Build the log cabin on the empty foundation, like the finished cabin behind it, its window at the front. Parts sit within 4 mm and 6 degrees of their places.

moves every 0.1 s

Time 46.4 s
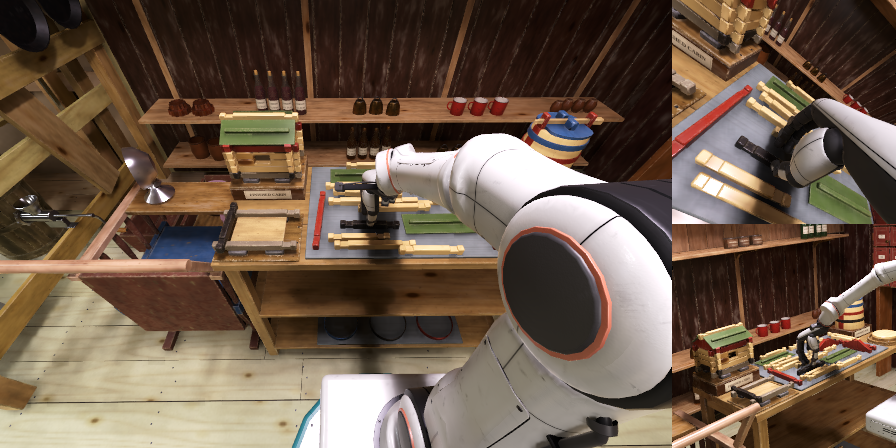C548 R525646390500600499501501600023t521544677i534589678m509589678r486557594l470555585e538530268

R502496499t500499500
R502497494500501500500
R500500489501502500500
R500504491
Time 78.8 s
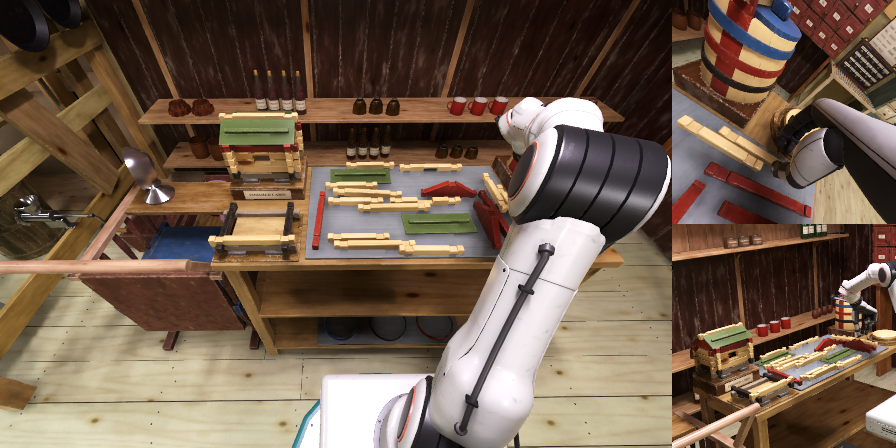C548 R637640397500600499600500501026t521543676i534590678m509590678r486557594l470555585e559545303

R499512498
R499515498
R499515499
R499514499
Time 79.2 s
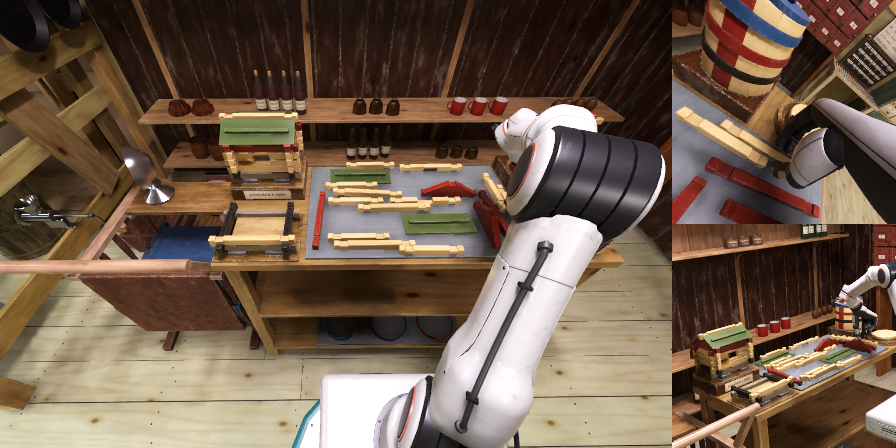C548 R636647397499600499600501502026t521543676i534590678m509590678r486557594l470555585e560546305

R500511499
R500505499
hold
R499499499
Rt500502500i500497500m500498500
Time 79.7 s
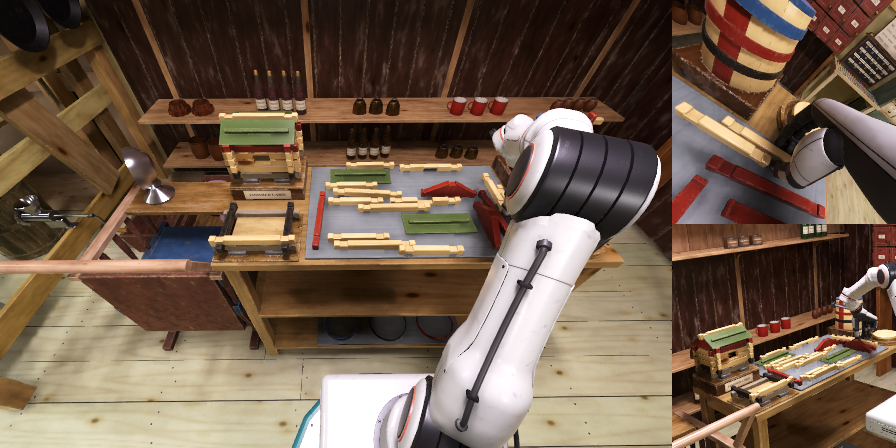C548 R636649397499600499600501501026t521543676i534590678m509590678r486557594l470555585e561546306

Rt500504500i500495500m500496500
Rt500504500i500494500m500496500
Rt500504500i500494500m500495500
Rt500504500i500494500m500496500
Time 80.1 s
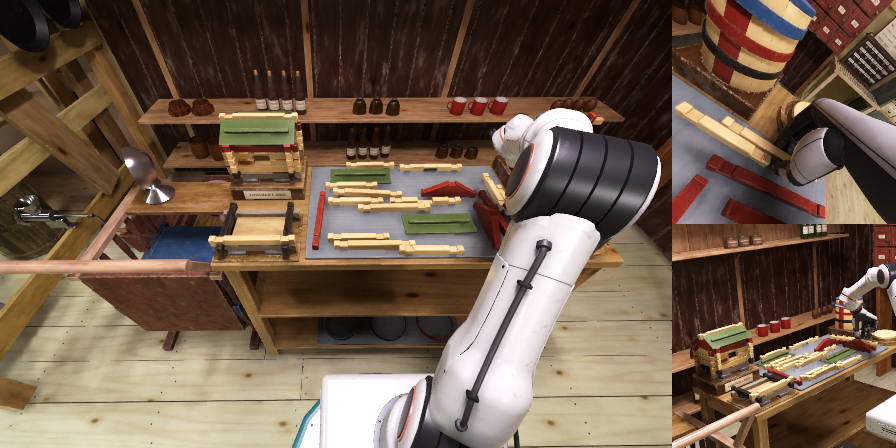C548 R636649397499600499600501501016t521547677i534584679m509584678r486557594l470555585e561546306

R500499499t500499500i500499499m500495500
Rt501504499i500497499m500499499
Rt501511497i499495498m500497498r500500497l500501497
Rt502519495i498492498m500495497r500500496l501500496
